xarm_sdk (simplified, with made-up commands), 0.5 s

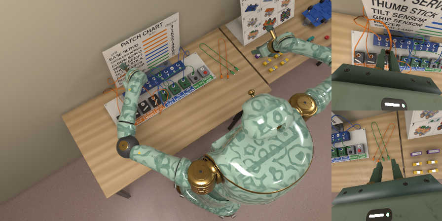R 416 -399 251, 49 4 -87, 7 -100 0, 26. L 612 213 204, 35 -6 -94, -10 -99 3, 11. Base. Camera 35 424 1412, 29 -21 -93, -55 -83 1
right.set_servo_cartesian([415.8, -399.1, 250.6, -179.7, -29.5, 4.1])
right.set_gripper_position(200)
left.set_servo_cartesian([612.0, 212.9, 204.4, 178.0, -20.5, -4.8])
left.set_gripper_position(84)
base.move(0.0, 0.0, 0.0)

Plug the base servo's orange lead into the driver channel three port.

right.set_servo_cartesian([415.7, -399.1, 250.6, -179.7, -29.5, 4.1])
left.set_servo_cartesian([654.9, 155.5, 117.4, 179.7, -33.8, -0.7])
left.set_gripper_position(0)
